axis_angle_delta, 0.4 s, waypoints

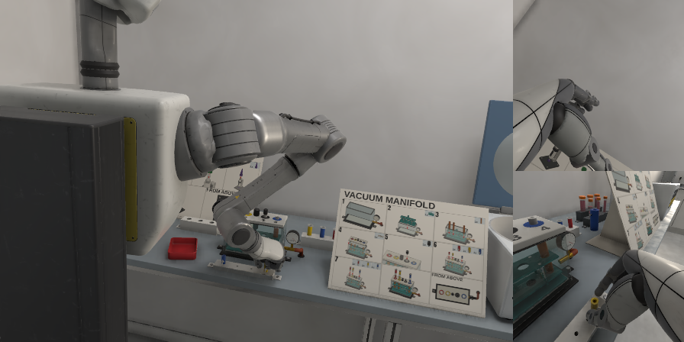R 419 -310 842, 51 11 -86, 21 -98 0, 13, tips 15 30 134, 16 71 135, 7 47 80, -11 44 71. L 599 100 1222, 54 -83 -16, -81 -45 -38, 104, tips 9 10 133, 25 -112 135, 7 -113 135, -11 -113 131. Base. Camera -620 -364 1416, 96 10 -27, 12 -99 7

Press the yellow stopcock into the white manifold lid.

right position: 0.0 0.0 0.0; rotation: -0.02 0.99 0.10 0.1; gripper: 0.6; thumb: 0.1 0.5 0.0; index: 0.0 -0.5 0.0; middle: 0.0 0.0 0.0; ring: 0.0 0.0 -0.1
left position: 0.0 0.0 0.0; rotation: -0.35 -0.94 -0.01 0.1
base: 0.0 0.0 0.0
